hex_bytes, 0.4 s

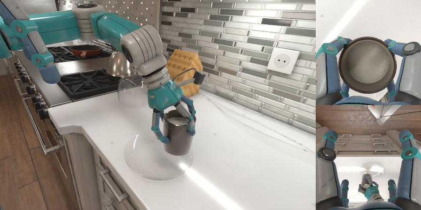R -177 61 181, 0 100 0, 8 0 100, 126, tips 0 -73 123, 72 0 123, 0 72 123, -72 0 123. L 68 257 375, 46 89 -7, 51 -33 -79, 77, tips 0 43 122, 44 0 123, 0 -48 123, -47 0 123. Camera 1287, 3 46 89, 100 -5 0

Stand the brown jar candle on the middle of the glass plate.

8017FB7FD8008008000008008008008008008008008008008008008006D96677A580D7D97F78078008008008008008007F37F77F5800800800
